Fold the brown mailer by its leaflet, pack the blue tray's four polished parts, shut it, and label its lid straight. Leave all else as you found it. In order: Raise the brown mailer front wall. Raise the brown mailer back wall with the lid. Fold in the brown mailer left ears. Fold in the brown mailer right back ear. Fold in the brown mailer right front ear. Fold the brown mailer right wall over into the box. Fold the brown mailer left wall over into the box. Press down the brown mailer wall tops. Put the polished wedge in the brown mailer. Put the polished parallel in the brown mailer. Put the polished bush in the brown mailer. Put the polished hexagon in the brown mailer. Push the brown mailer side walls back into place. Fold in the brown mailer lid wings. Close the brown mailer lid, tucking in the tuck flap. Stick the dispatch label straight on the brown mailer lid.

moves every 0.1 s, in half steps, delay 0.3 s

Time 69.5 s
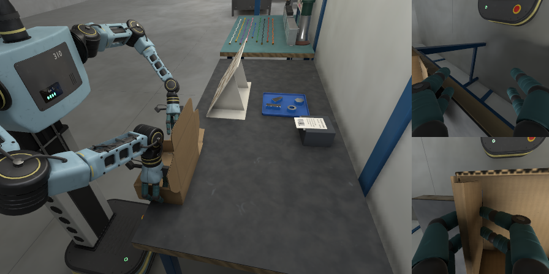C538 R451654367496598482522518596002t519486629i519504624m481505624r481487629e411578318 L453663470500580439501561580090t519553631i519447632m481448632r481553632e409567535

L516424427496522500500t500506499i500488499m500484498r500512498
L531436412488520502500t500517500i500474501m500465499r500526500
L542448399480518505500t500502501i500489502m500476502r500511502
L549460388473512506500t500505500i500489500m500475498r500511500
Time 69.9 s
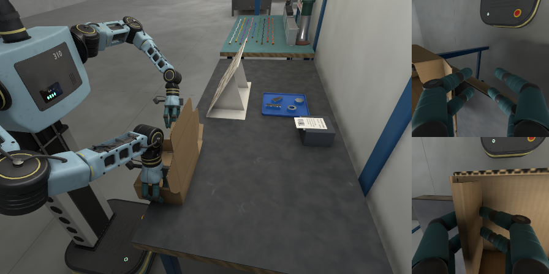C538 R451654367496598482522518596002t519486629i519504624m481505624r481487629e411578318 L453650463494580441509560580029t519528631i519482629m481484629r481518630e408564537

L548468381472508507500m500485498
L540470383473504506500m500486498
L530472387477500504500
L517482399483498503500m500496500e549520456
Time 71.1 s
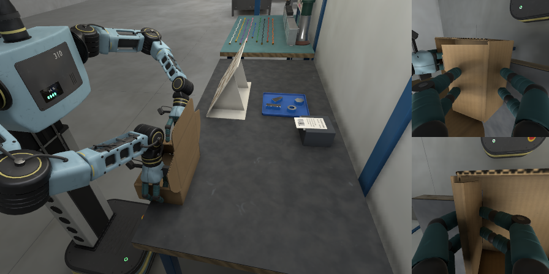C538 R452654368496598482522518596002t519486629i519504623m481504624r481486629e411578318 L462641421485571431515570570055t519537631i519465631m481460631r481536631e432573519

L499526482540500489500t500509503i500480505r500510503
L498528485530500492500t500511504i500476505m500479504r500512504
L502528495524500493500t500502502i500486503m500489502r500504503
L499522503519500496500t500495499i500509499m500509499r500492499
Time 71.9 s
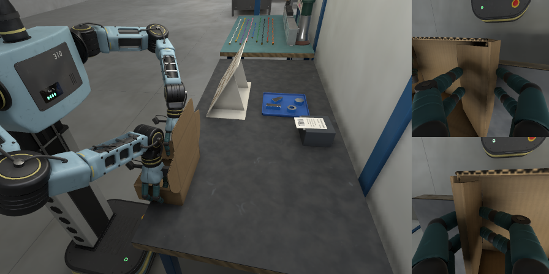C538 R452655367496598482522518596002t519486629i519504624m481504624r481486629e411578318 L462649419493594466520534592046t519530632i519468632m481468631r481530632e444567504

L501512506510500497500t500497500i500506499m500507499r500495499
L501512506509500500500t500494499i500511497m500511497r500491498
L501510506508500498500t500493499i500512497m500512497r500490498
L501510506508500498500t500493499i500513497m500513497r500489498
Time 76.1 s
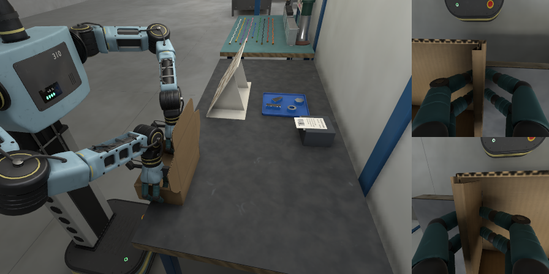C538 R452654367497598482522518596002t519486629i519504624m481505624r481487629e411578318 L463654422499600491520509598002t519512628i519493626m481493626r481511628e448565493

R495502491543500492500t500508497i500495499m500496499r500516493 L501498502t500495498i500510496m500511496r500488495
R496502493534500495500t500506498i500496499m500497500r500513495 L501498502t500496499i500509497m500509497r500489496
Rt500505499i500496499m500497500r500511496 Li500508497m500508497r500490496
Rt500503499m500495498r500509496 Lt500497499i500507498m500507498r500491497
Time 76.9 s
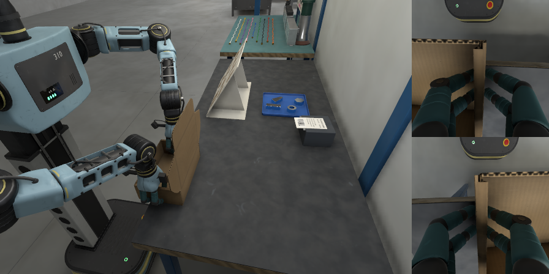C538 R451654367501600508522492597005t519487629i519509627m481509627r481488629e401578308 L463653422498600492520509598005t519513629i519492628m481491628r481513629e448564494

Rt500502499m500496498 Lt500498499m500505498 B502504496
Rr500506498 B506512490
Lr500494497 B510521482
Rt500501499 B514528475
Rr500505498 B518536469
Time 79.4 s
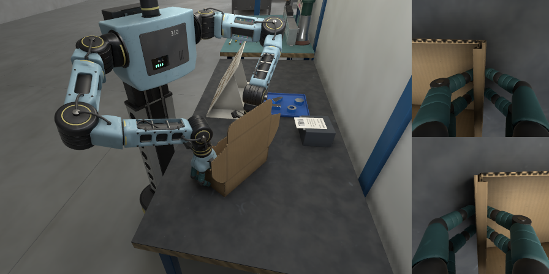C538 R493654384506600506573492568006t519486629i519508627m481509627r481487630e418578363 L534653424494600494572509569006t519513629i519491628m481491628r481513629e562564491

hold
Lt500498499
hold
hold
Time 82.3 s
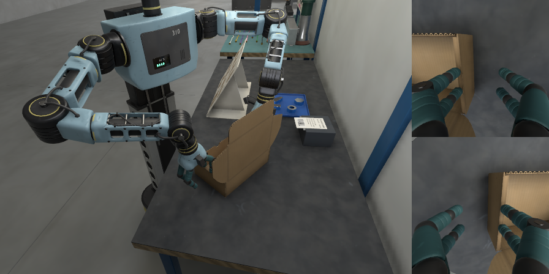C538 R486641377514598513572481566055t519466631i519538631m481538631r481466631e404572363 L543641428486598487572519566058t519536631i519462631m481462631r481535631e566560505

R403464421490498510500t500505499i500494498m500491499r500508498 L567472657511430499500t500499500i500500499m500501500r500500501
R425478436t500501500i500498500m500495500r500502500 L579496674511420499500t500502500i500498500m500498500
R457488460495500507500m500495500 L583512681513416499500m500496500
R477496479 L585516684513414499500r500503500
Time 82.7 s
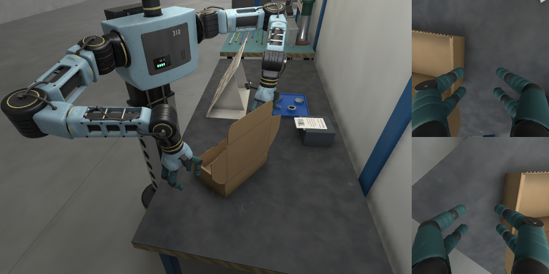C538 R474632365510599509573487567043t519470631i519530631m481534631r481470631e395567363 L548628439490599488560516579045t519531631i519469631m481469631r481529630e566555516

L583518685513414499500
L583518685513414499500e399522626
L581518686513414499500e399522607
L582518683513414499500e406522585
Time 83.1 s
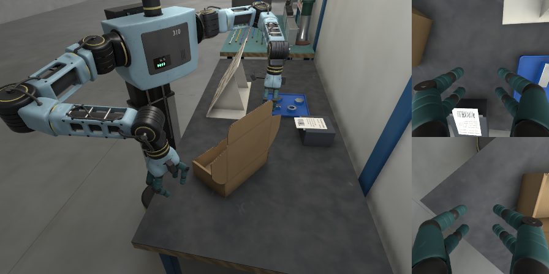C538 R467630359507600506573491567040t519472631i519528631m481528631r481472631e388565365 L562629467495599490520511597051t519534631i519466631m481466631r481534631e558558544

L578518676513418499500e417518565
L573516663512424498500e432512547
L558512632511440499500e451506532
L541508598508456498500e468502520
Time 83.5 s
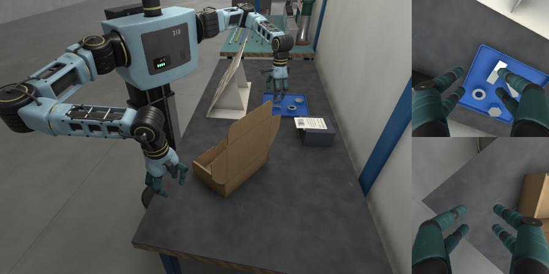C538 R467630359506600506573491567040t519472631i519528631m481528631r481472631e388565365 L575632495498600494475505597051t519534631i519466631m481466631r481534631e542561562

Re502494499 L524504560506474499500e486504508
hold
hold
hold
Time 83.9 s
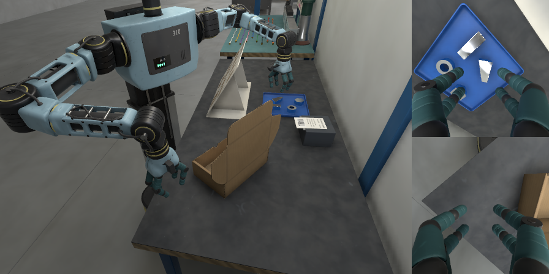C538 R467630359506600506573491567040t519472631i519528631m481528631r481472631e388565365 L585634515500600498446501584051t519534631i519466631m481466631r481534631e533562569

hold
R498498501
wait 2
R497500499 L497498499
R496500497
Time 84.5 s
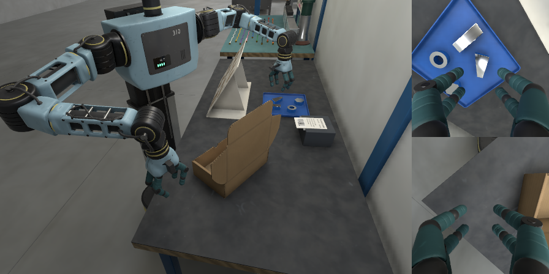C538 R467630359506600506573492567040t519472631i519528631m481528631r481472631e388564365 L586634517500600500443500582051t519534631i519466631m481466631r481534631e532563569

hold
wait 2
L497520502500502500500t500499500i500502500m500502500r500498500
L497544502500504500500i500501500m500501500r500499500
L497576502500506500500
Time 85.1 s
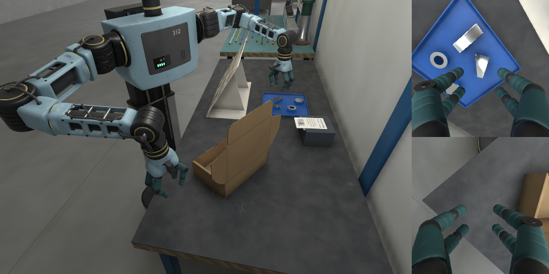C538 R467630358506600506573491568040t519472631i519528631m481528631r481472631e388564365 L585634517500600500443500582051t519534631i519466631m481466631r481534631e532563569

L496594500500506500500
L497594502
L497580502499504498500
L497552502
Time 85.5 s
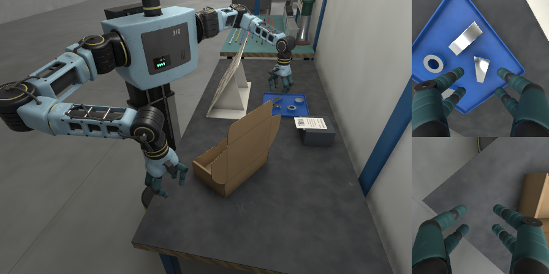C538 R467630358506600506573491567040t519472631i519528631m481528631r481472631e388564365 L585642517500600500444500583050t519533631i519467631m481467631r481533631e533562569

L497528502
hold
Lt500494500i500506500m500506500r500494500
Lt500488500i500512500m500512500r500488500
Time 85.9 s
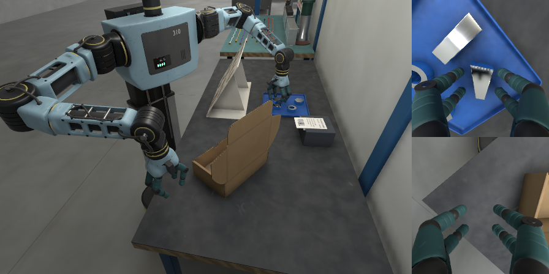C538 R467630358506600506573492567040t519472631i519528631m481528631r481472631e388564365 L585654517500600500446500584050t519533631i519467631m481467631r481533631e538562565

Lt500488500i500512500m500512500r500488500
Lt500488500i500512500m500512500r500487500
Lt500497499i500504499m500505499r500495499
Lt500489495i500518493m500517493r500483493
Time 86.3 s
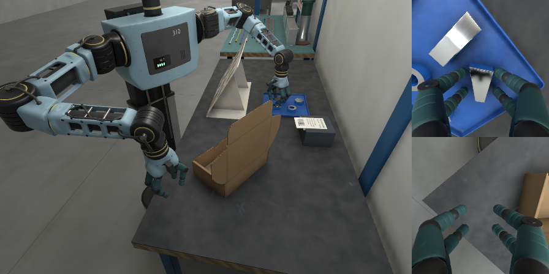C538 R467630358506600506573492567040t519472631i519528631m481528631r481472631e388564365 L585655517500600500446500584036t519526631i519474631m481474631r481527631e539562565

Lt500480490i500532484m500528485r500472485
Lt500474488i500539478m500533480r500467480
Lt500474488i500539477
Li500539477m500532481r500469481
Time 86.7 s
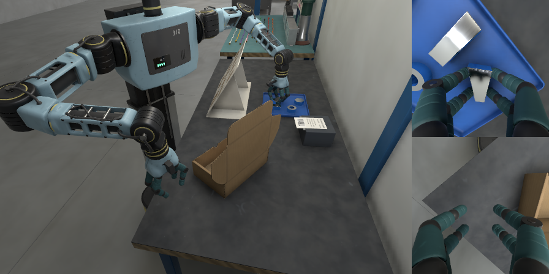C538 R467630358506600506573492567040t519472631i519528631m481528631r481472631e388564365 L585655517500600500446500584027t519521630i519478631m481484630r481516630e539562565

L498494501t500474488i500540476m500533480r500468480
L497478499t500473487i500541475m500533479e491508505
L497456499m500534479r500467479
L497422499i500541474
L497394499
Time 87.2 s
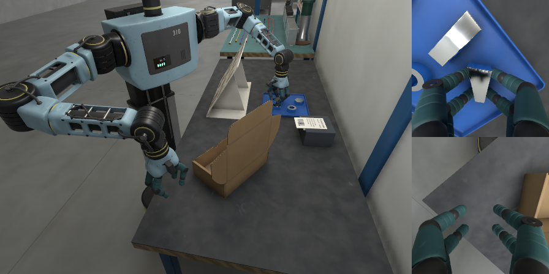C538 R467630358506600506573492567040t519472631i519528631m481528631r481472631e388564365 L585655517500600500446500584025t519520630i519479631m481485629r481515629e539562565

L498394501
L498412501
L498444501
hold
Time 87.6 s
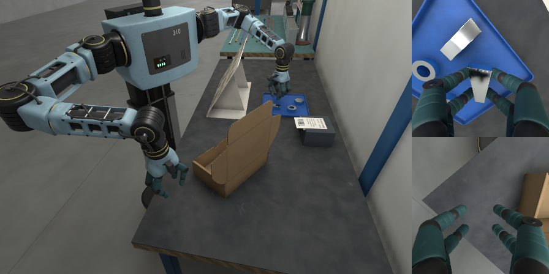C538 R467630358506600506573492567040t519472631i519528631m481528631r481472631e388564365 L585645517500600500446500584025t519520630i519479630m481485629r481515629e534562568

hold
hold
hold
L491486489500502500500
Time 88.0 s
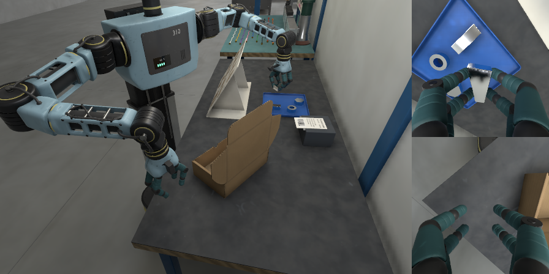C538 R467630358506600506573492567040t519472631i519528631m481528631r481472631e388564365 L585635517500600500446500584025t519520630i519479630m481485629r481515629e532562570

L481478474500508500500e502506499
L459476438500520500500e514504492
L436482403500532500500e534500479
L417488368500544500500e559490462
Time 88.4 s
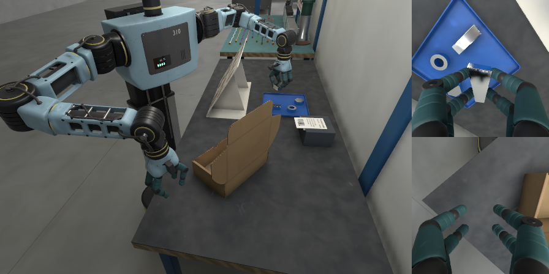C538 R467630358506600506573492567040t519472631i519528631m481528631r481472631e388564365 L585634517500600500447500585025t519520630i519479630m481485629r481515629e532562570

L403490348500550500500e580488442
L395490337500554500500
L390490332500556500500
L387490332498558501500
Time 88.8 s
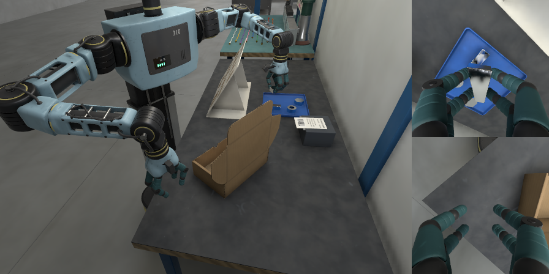C538 R467630358506600506573492567040t519472631i519528631m481528631r481472631e388564365 L576631501501600500462500592025t519520630i519479630m481485629r481515629e536562567

L387492332499558503500
L387492332499558503500e594474321
L386492330498558501500e576476299
L388490329498558501500e552476290
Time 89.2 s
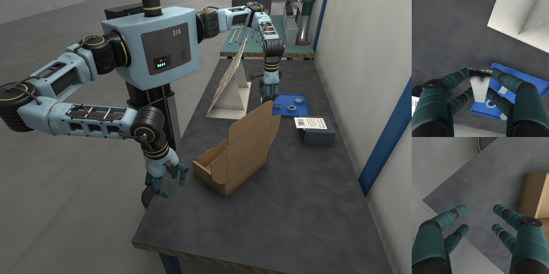C538 R467630358506600506573492567040t519472631i519528631m481528631r481472631e388564365 L560630475501600501491499600025t519520630i519479630m481485629r481515629e552559552

L386490330497558502500e524480285
L388490329497556502500
L386490330497556502500
L386490330497556502500
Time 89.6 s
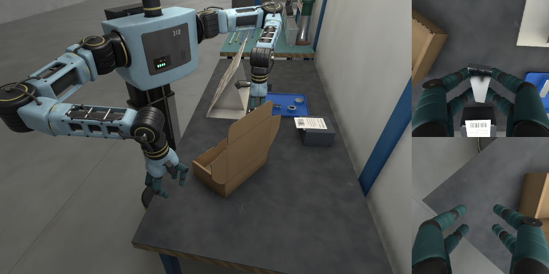C538 R467630358506600506573492567040t519472631i519528631m481528631r481472631e388564365 L543629449501600502522498598025t519520630i519479630m481485629r481515629e565555523

L386492330497558502500e429508313
L389496331497558502500
L394510339497554502500
L415552378497542502500
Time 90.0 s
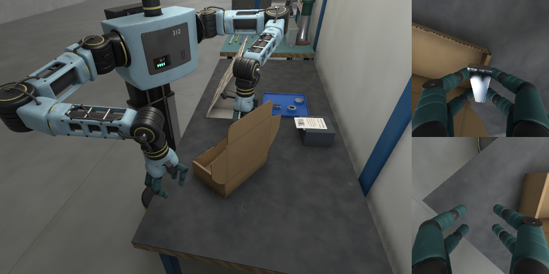C538 R467630358506600506573492567040t519472631i519528631m481528631r481472631e388564365 L526628422501600501550498587025t519520630i519479630m481485629r481515629e564554490

L443594419496528500500
L471620461i500542473m500533480e450566455
L489620485e462564473
L498600497e474552487
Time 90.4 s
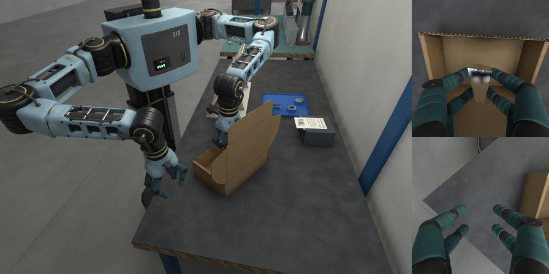C538 R466630358506600506573491567040t519472631i519528631m481528631r481472631e388565365 L511632399500600502571499570025t519520630i519479630m481485629r481515629e550558465

L498580501t500479491i500534482m500526486r500474486e482538492
L499550503t500493498i500512496m500509497r500491497e488526495
Lt500501500i500499500m500499500r500501500
Lt500503500i500497500m500497500r500503500
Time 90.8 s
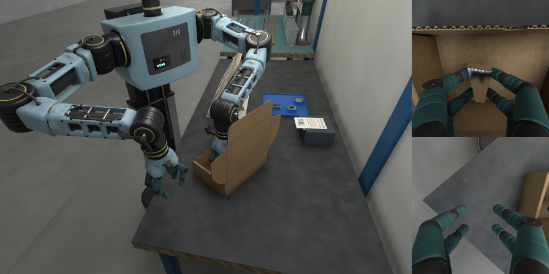C538 R467630358506600506573491567040t519472631i519528631m481528631r481472631e388564365 L509650395500600501574499567025t519520630i519479630m481485629r481515629e543568459

Lt500504500i500496500m500496500r500504500
hold
Lt500501500
Lm500495501r500505501
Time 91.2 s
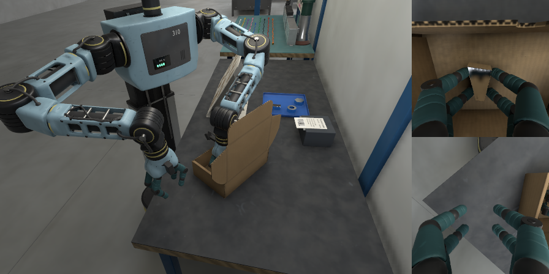C538 R466630358506600506573491567040t519472631i519528631m481528631r481472631e388564365 L509655395500600500574500567031t519523630i519476631m481482630r481517629e541571458

L499496503t500501501m500495501r500506501
L499480503m500495501r500506501
L499456503t500502501m500496501r500505501
L501414502
L501378506i500499500
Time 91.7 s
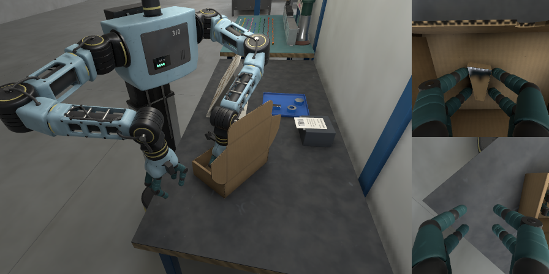C538 R466630358506600506573491567040t519472631i519528631m481528631r481472631e388564365 L509655395500600500574500567035t519525630i519474631m481477630r481522630e541571459

L516360528500496500500e541424528
L535366558501492502500t500504500i500496500m500495500r500505500
L562406603503486501500i500496500
L585452640503482501500r500504500
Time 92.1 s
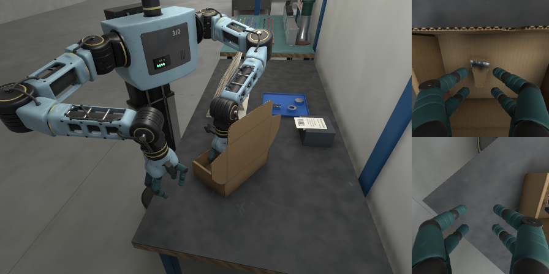C538 R466630358506600506573491567040t519472631i519528631m481528631r481472631e388564365 L509644395500600499574500567037t519527631i519473631m481474631r481526631e544565460

L602488665503478501500e588476657
L609504678503476501500
L609510682503474501500
L607514683503474501500
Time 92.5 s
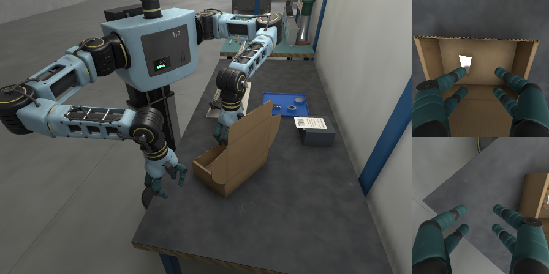C538 R466630358506600506573491567040t519472631i519528631m481528631r481472631e388565365 L517628407500600499570501571044t519530631i519470631m481470631r481530631e555556472

L607514683503474501500
L608516685504474500500
L608514685504474500500
L608516685504474500500
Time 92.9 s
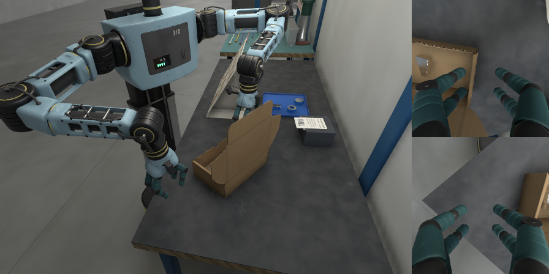C538 R466630358506600506573491567040t519472631i519528631m481528631r481472631e388564365 L534629434500600498560501580045t519531631i519469631m481469631r481531631e566554502

L607516683502474499500
L606516681502474499500
L603514676503474498500e388524636
L597514666503476498500e398520605
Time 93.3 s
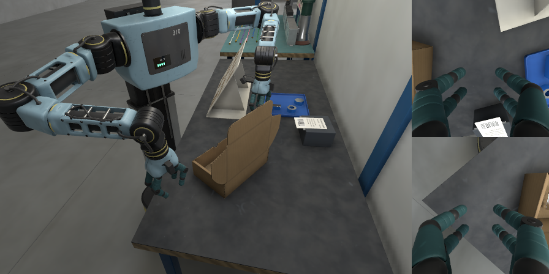C538 R467630358506600506573491567040t519472631i519528631m481528631r481472631e388564365 L551631462500600499548501587045t519531631i519469631m481469631r481531631e561557536

L577512633503480498500e422520569
L556508599
L533504559502492499500
hold
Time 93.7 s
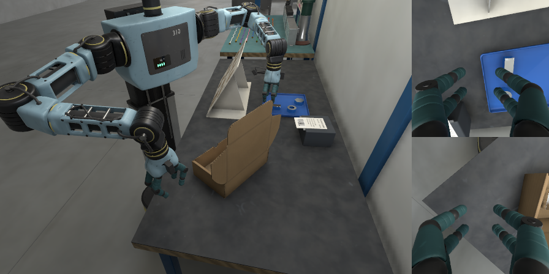C538 R466630358506600506573491567040t519472631i519528631m481528631r481472631e388564365 L568633489500600499536501593045t519531631i519469631m481469631r481531631e545560560

L505500513502498499500
hold
hold
hold
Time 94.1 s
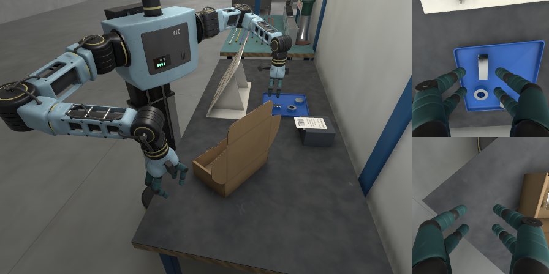C538 R467630358506600506573491567040t519472631i519528631m481528631r481472631e388564365 L575634501500600499531501595045t519531631i519469631m481469631r481531631e538562566

L498512501m500501500
L500528500500498500500t500494499i500508499m500509499r500492499
L503552501500496500500t500497500i500503500m500503500r500497500
L503572501t500492499i500511498m500511498r500488498
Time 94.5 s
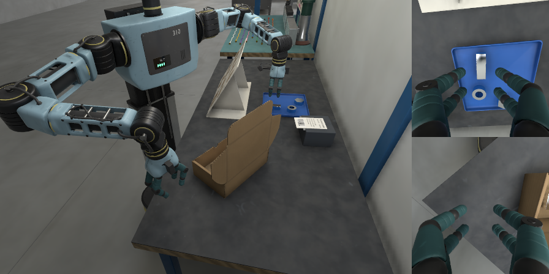C538 R467630358506600506573491567040t519472631i519528631m481528631r481472631e388564365 L576634501500600500530500595045t519531631i519469631m481469631r481531631e537562566

L501582502500496500500t500501501i500499501m500498501r500501501
L499584503
L499570503m500495501r500505501
L497556504
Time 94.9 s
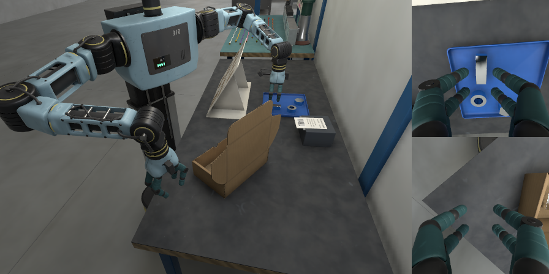C538 R467630358506600506573491567040t519472631i519528631m481528631r481472631e388564365 L576643501500600500529500596033t519525630i519476630m481476630r481524630e540561564

L498534501
hold
hold
Lt500493500i500506500m500507500r500494500
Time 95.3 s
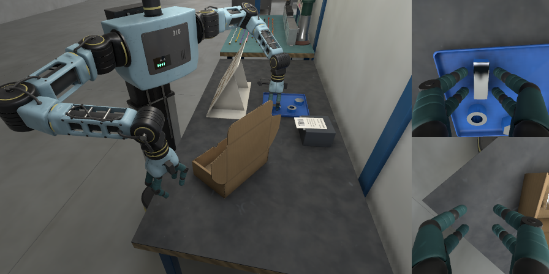C538 R467630358506600506573492567040t519472631i519528631m481528631r481472631e388564365 L576654502500600500528500596039t519528632i519473631m481472631r481528631e544561560

Lt500487500i500512500m500513500r500488500
Lt500487500i500513500r500488500
Lt500498499i500503499m500503499r500496499
Lt500488495i500517493m500517493r500483493
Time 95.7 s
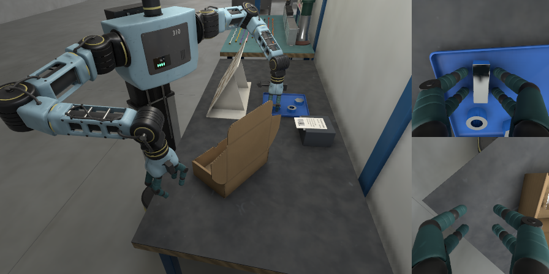C538 R467630358506600506573491567040t519472631i519528631m481528631r481472631e388564365 L576655502500600500528500596034t519525632i519475631m481474631r481526631e545561560

Lt500478489i500532482m500532482r500469483
Lt500471484i500540473m500540474r500460474
hold
L498496501
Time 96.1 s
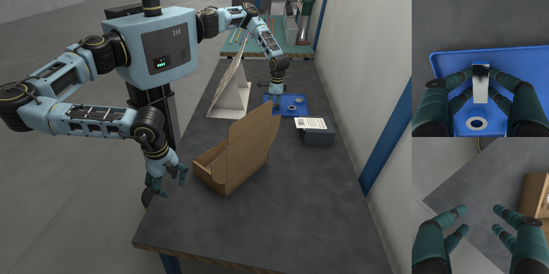C538 R467630358506600506573491567040t519472631i519528631m481528631r481472631e388564365 L576655501500600500528500596019t519518631i519483631m481483630r481518630e545561560

L498480501t499474486i500540474
L498458501m500539474
L498422501
L498394501
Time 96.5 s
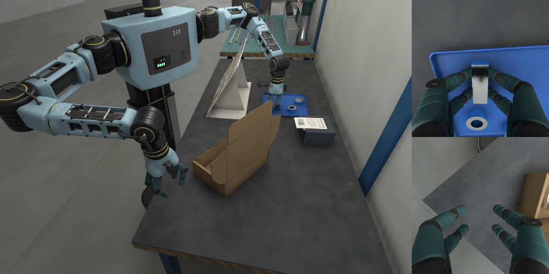C538 R467630358506600506573492567040t519472631i519528631m481528631r481472631e388564365 L576655501500600500528500596017t519516630i519483630m481483630r481517630e545561560

L498394501
L496412500e478506514
L497444499
L498470501
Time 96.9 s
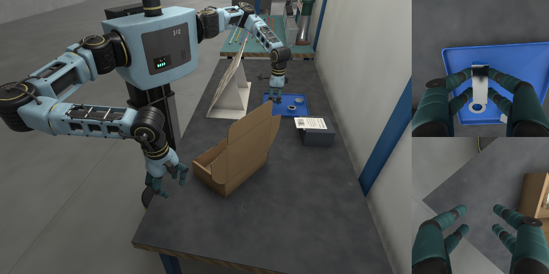C538 R467630358506600506573492567040t519472631i519528631m481528631r481472631e388564365 L576644502500600500528500596017t518516630i519483630m481483630r481517630e541561563

hold
hold
hold
hold
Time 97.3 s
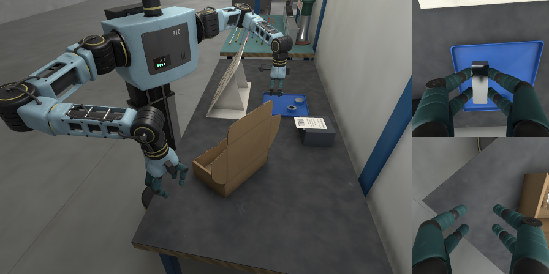C538 R467630358506600506573492567040t519472631i519528631m481528631r481472631e388564365 L576635502500600500528500596017t518516630i519483630m481483630r481517630e538561565

L492486491500502500500
L484478475500504500500
L462476436500510500500
L440482401500516500500
L418486367500522500500
